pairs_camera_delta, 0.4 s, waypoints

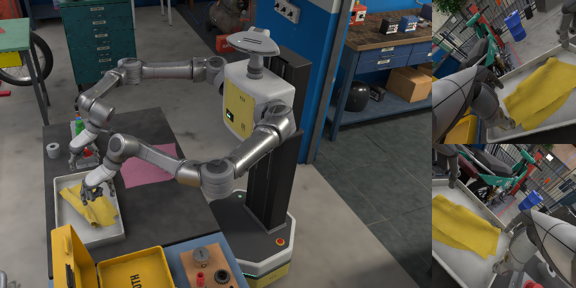R -514 81 1501, -3 79 61, -83 31 -46, 53, tips 11 3 134, 16 98 136, 7 47 80, -11 43 71. L -419 190 1363, -3 80 60, 86 -28 42, 53, tips 11 -3 134, 16 -99 136, 7 -47 80, -11 -43 71. Base. Camera 1108, 3 -79 -61

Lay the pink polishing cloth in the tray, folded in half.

R: position x=+105 y=-57 z=+113 rotation rx=-0.3 ry=+8.7 rz=+6.0 grip=-1 thumb thumb_x=+0 thumb_y=+1 thumb_z=+0 index index_x=+1 index_y=+1 index_z=+0 middle middle_x=+0 middle_y=+0 middle_z=-1 ring ring_x=+0 ring_y=+0 ring_z=+0 | L: position x=+74 y=-51 z=+102 rotation rx=+0.2 ry=+6.0 rz=+4.3 grip=+1 thumb thumb_x=+0 thumb_y=+0 thumb_z=+0 index index_x=+0 index_y=+0 index_z=+0 middle middle_x=+0 middle_y=+0 middle_z=+0 ring ring_x=+0 ring_y=+0 ring_z=+1
